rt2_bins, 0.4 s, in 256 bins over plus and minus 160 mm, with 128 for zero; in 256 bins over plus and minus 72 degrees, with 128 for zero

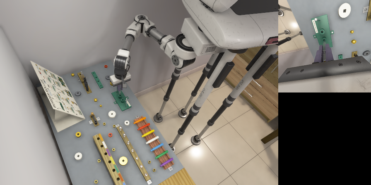R 577 -37 108, 0 0 -100, 97 23 0, 8. Base. Camera 761 652 1056, -25 -54 -81, -95 29 10

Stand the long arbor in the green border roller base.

0 127 129 122 128 128 128 255 128 128 128
